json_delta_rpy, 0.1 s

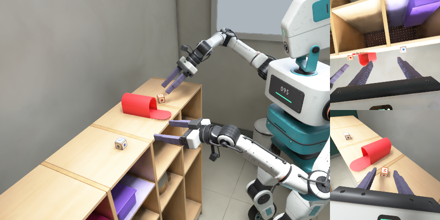R 575 -310 71, 77 -1 -64, -1 -100 0, 64. L 678 9 58, 62 -75 -23, 77 64 0, 92. Camera 869 799 639, -21 -83 -52, -96 29 -8

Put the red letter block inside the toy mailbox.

{"right": {"position": {"x": 2.8, "y": 0.0, "z": -7.9}}}
